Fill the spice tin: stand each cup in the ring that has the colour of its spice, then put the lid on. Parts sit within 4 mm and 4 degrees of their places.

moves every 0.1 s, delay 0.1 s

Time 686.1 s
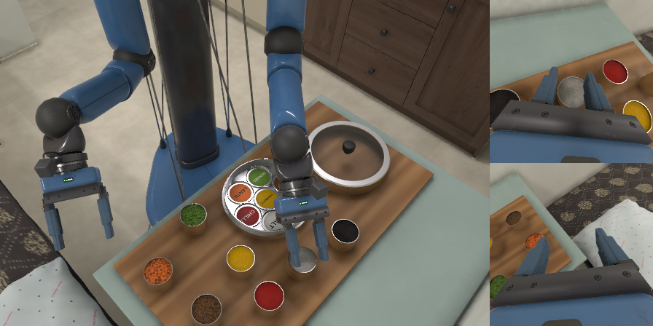C553 R427675336522559422404500472078e431666455 L532691334518557420403500478045e523659461

hold
L500492500
L499484501500500500533
L499478504
L499478507
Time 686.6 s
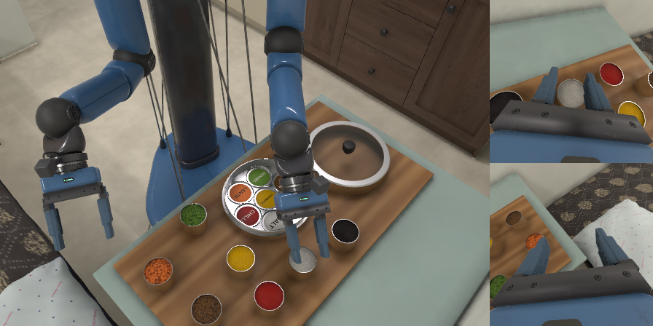C553 R427675336522559422404500472078e431666455 L532686335518557420403500478047e523659461

L499489508
L499501507
L499504504
hold
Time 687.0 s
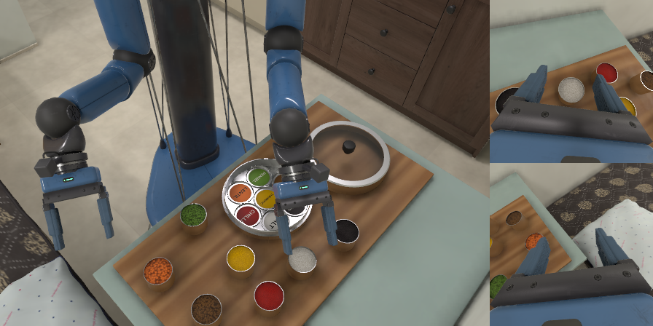C553 R427675336522559422404500472078e431666455 L531683338518557420403500478078e523660464

hold
hold
L501507497
L501513494
L502514493
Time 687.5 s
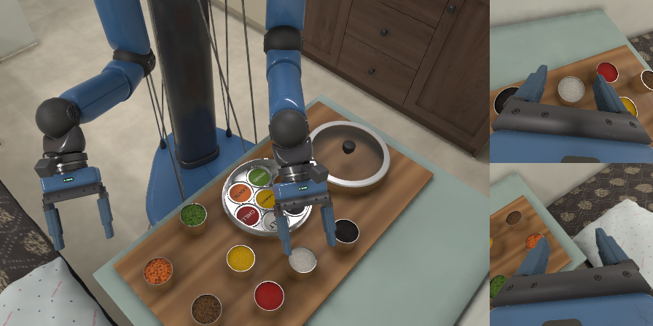C553 R427675336522559422404500472078e431666455 L531684337518558420403500478078e523660464

L501512494
L501509496
L500506498500501500467
L500503499
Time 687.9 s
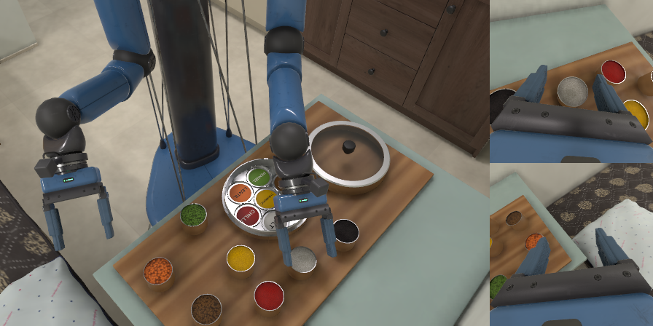C553 R427675336522559422404500472078e431666455 L532690335518557420403500478078e523659462

L500502499
hold
hold
hold
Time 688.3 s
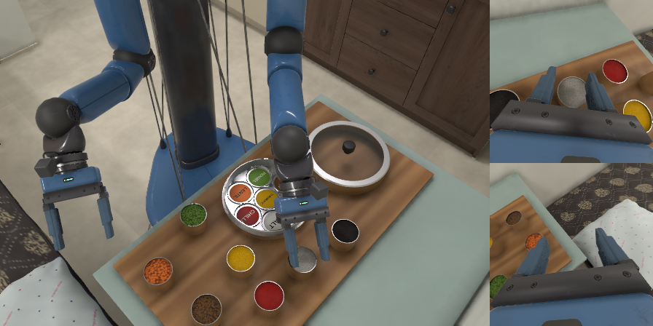C553 R427675336522559422404500472078e431666455 L532691334517558420402500478045e523659461

hold
hold
L500492501
L500484501500500500533
L499478504
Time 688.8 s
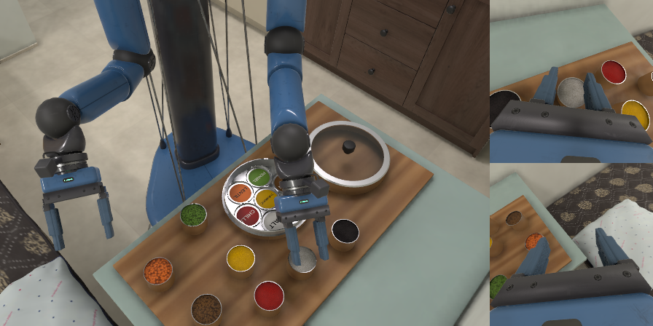C553 R427675336522559422404500472078e431666455 L532689334517557420402500478045e523659461

L499478507
L498489508
L498501506
L499504503
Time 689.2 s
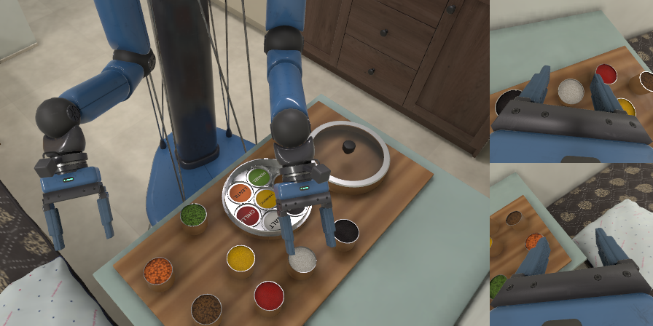C553 R427675336522559422404500472078e431666455 L531682337517558420402500478076e523659463

L500502501
hold
hold
L501506498
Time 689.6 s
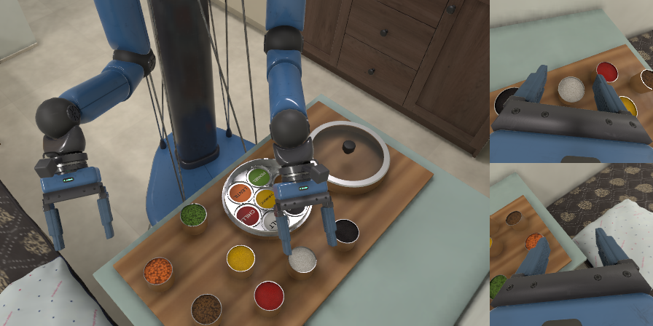C553 R427675336522559422404500472078e431666455 L531683338517558420402500478078e523660464

L501512495
L501514494
L501512494
L501509496
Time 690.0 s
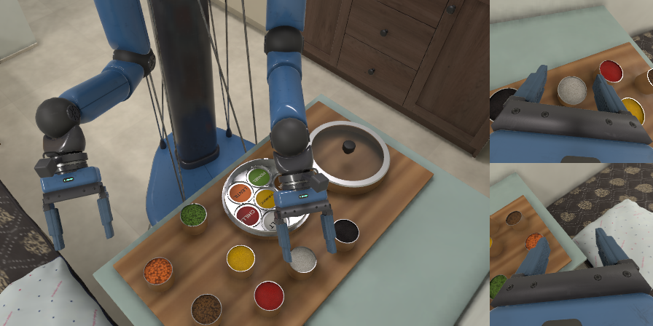C553 R427675336522559422404500472078e431666455 L532688336517558420402500478078e523659463

L501506498500500500467
L501504499
hold
hold
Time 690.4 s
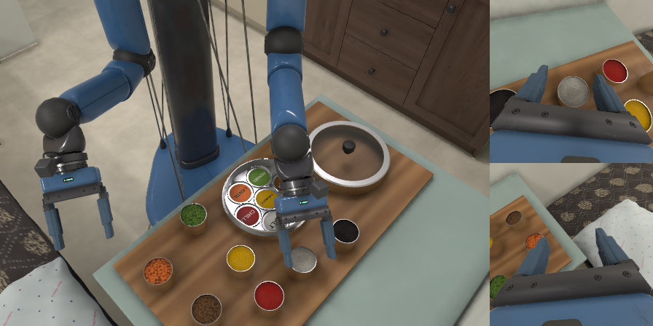C553 R427675336522559422404500472078e431666455 L532691334517558420402500478068e523659461

hold
hold
L500500500
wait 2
L500492500
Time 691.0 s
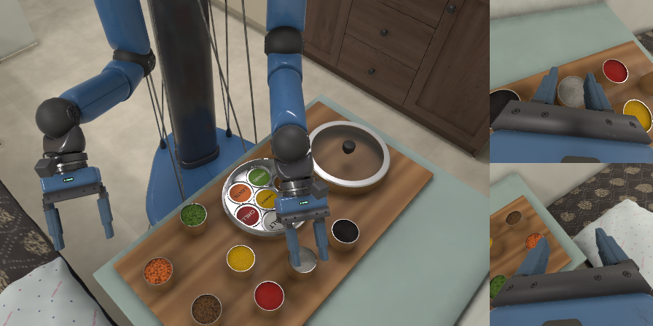C553 R427675336522559422404500472078e431666455 L532691334517558420402500478045e523659461

L499484501500500500533
L499478504
L498478507
L498489508
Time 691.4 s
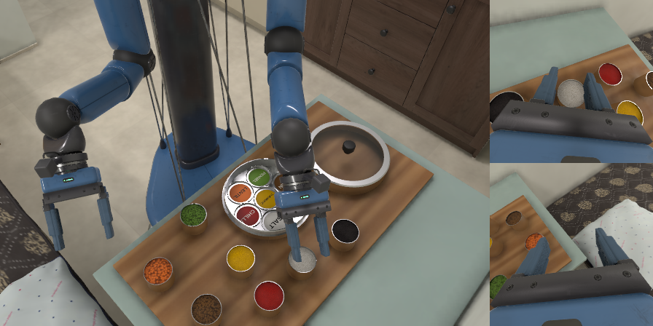C553 R427675336522559422404500472078e431666455 L532685335518558420402500478045e523659462

L499501506
L500504503
L500502501
hold
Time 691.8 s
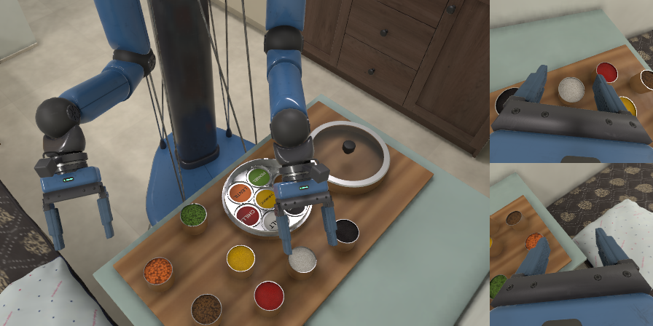C553 R427675336522559422404500472078e431666455 L531683338517558420402500478078e523660464

hold
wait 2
L500507497
L501513494
L501513494
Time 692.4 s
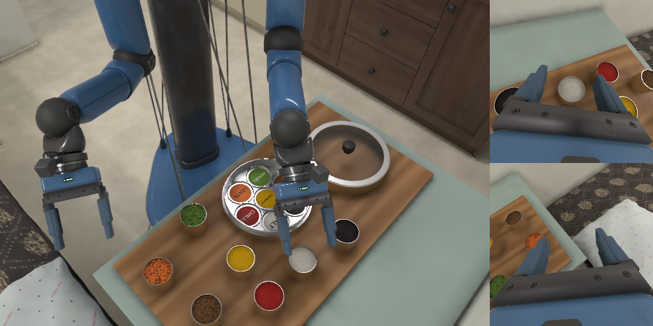C553 R427675336522559422404500472078e431666455 L531683338517558420402500478078e523660463

L501512495
L501509496
L501505497500500500467
L500503499
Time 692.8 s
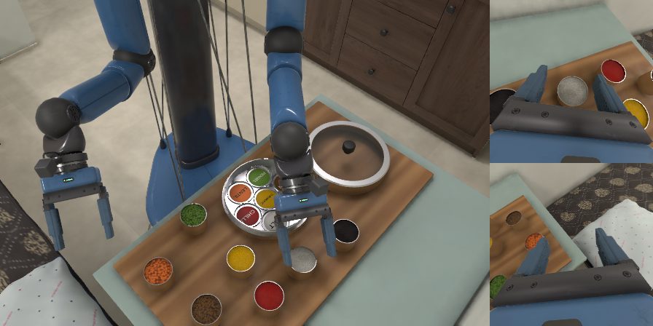C553 R427675336522559422404500472078e431666455 L532690335517558420402500478078e523659462

L500503500
L500501500
hold
hold
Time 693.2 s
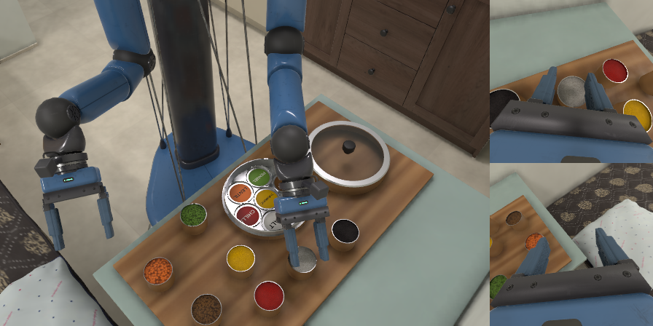C553 R427675336522559422404500472078e431666455 L532691334517558420402500478045e523659461

hold
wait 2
L500492500
L500484501500500500533
L499478504
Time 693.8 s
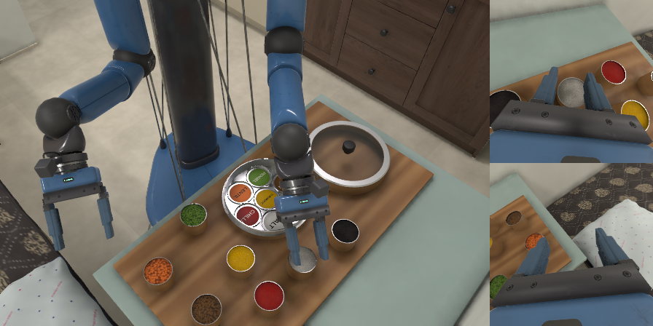C553 R427675336522559422404500472078e431666455 L532690334517558420402500478045e523659461

L498478507
L498489508
L499501506
L500504503
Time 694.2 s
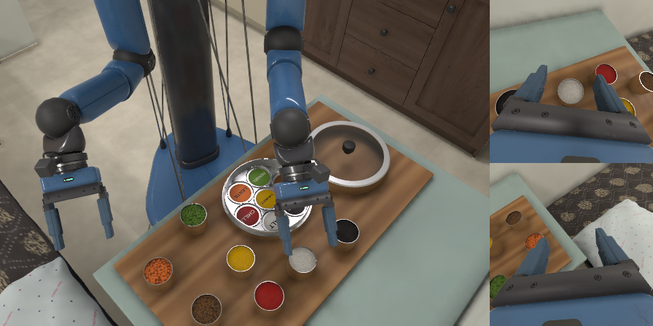C553 R427675336522559422404500472078e431666455 L531682337517558420402500478078e523659463

L500502501
hold
hold
L500506498
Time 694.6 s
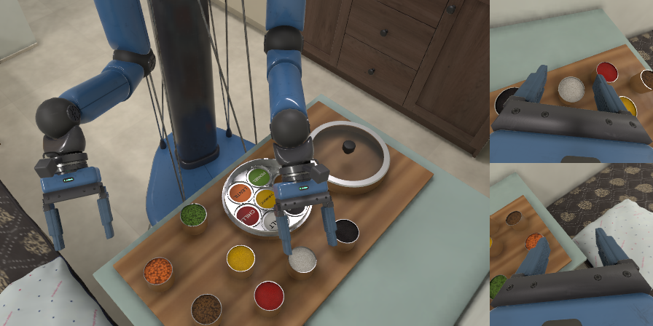C553 R427675336522559422404500472078e431666455 L531683338517558420402500478078e523660464

L501513495
L501514494
L501512494
L501509496
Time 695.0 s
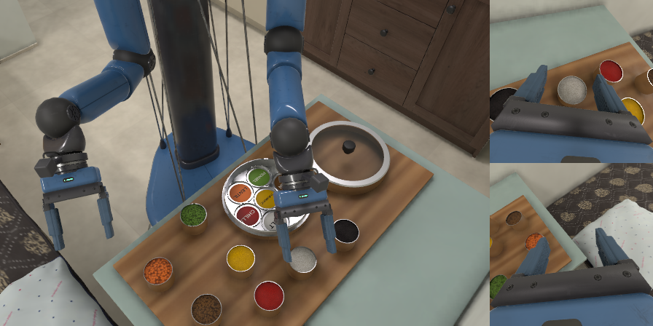C553 R427675336522559422404500472078e431666455 L531688336517558420402500478078e523659463

L501506497500500499467
L500503499
L500502500
L500501500
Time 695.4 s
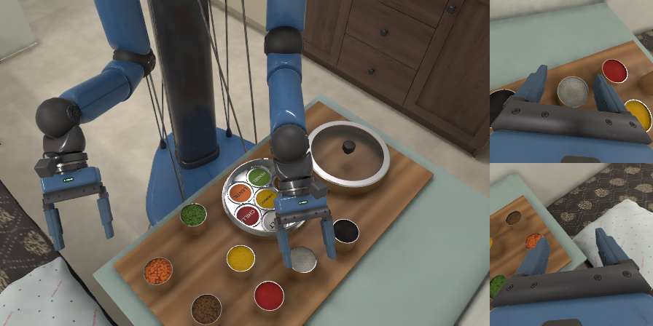C553 R427675336522559422404500472078e431666455 L532691334518558420402501478078e523659461

hold
hold
hold
hold
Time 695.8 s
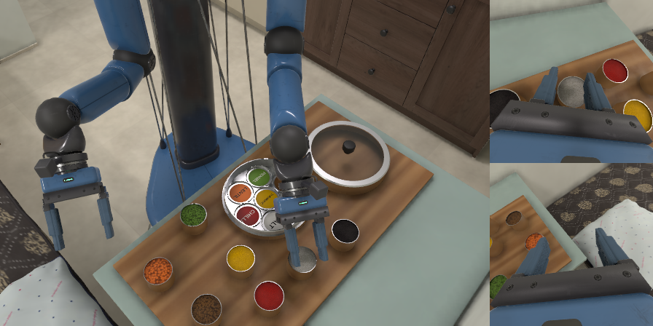C553 R427675336522559422404500472078e431666455 L532691334518558420402500478045e523659461

hold
L500492500
L500484501500500500533
L499478504
L499478507
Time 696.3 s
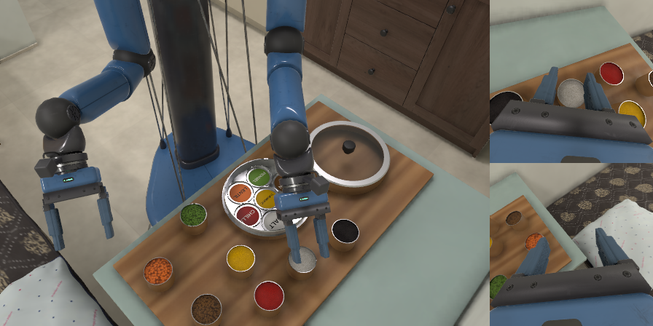C553 R427675336522559422404500472078e431666455 L532686335518558420402500478046e523659461

L499489508
L499501506
L499504503
hold
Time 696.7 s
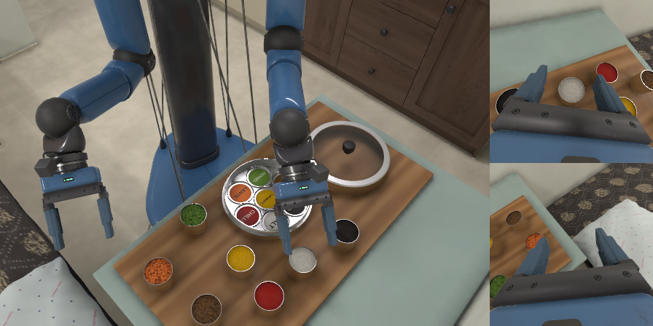C553 R427675336522559422404500472078e431666455 L531683338518558420402500478078e523660463

hold
hold
L501506498
L502513495
L502514494
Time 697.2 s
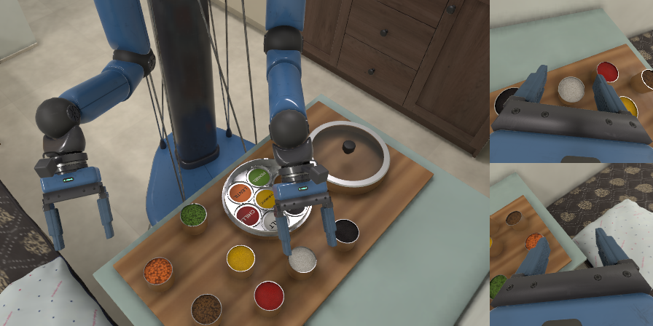C553 R427675336522559422404500472078e431666455 L531684337518558420402500478078e523660463

L501512495
L500509496
L500506497500500500467
L500503499
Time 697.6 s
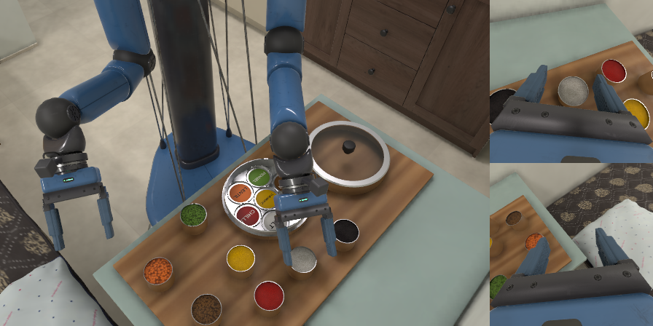C553 R427675336522559422404500472078e431666455 L532690335518558420402501478078e523659462

L500502500
hold
hold
hold
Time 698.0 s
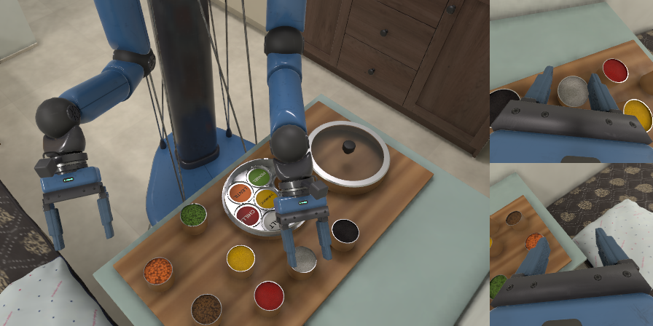C553 R427675336522559422404500472078e431666455 L532691335518558420402501478053e523659461

hold
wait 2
L500492500
L500484501500500500533
L500479504
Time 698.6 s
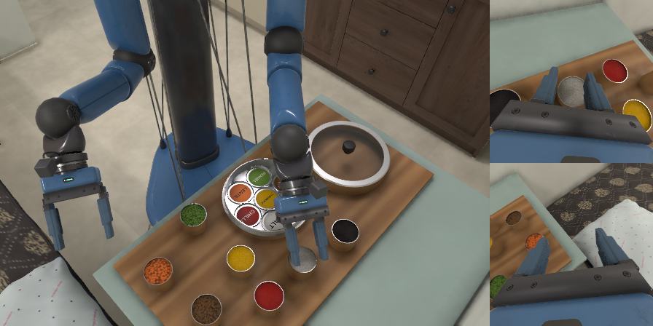C553 R427675336522559422404500472078e431666455 L532690334518558420402500478045e523659461

L499478507
L498489507
L498501506
L500504503
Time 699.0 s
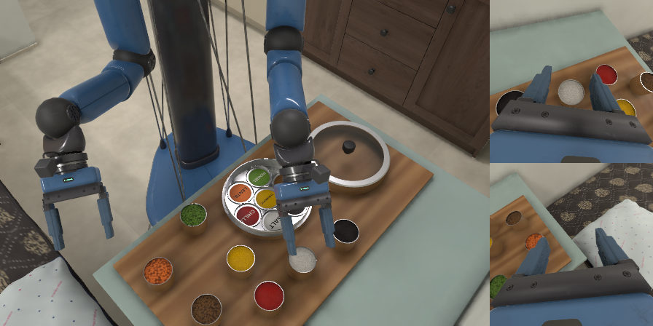C553 R427675336522559422404500472078e431666455 L531682337518558420402500478072e523659463

L500502501
hold
hold
L501506497
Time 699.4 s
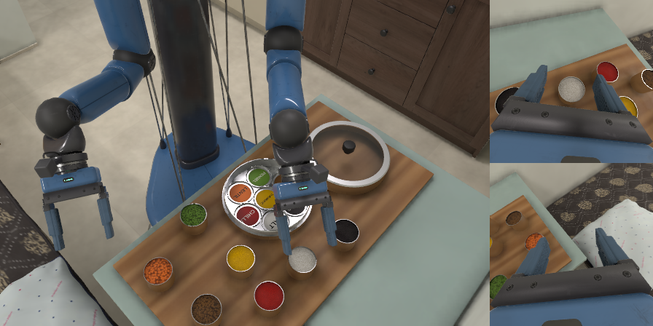C553 R427675336522559422404500472078e431666455 L531683338518558420402500478078e523660464

L501512495
L502513494
L501512494
L501509496
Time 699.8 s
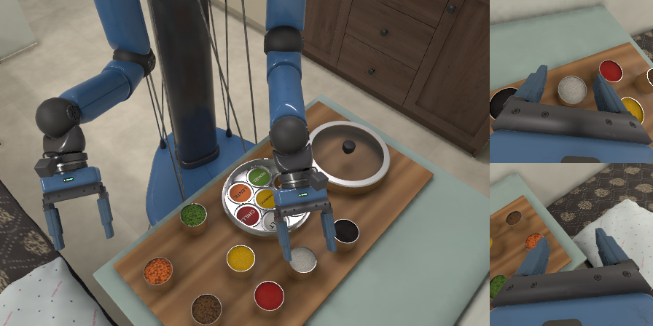C553 R427675336522559422404500472078e431666455 L532687336518558420402500478078e523659462

L500506498500500500467
L500504499
hold
hold
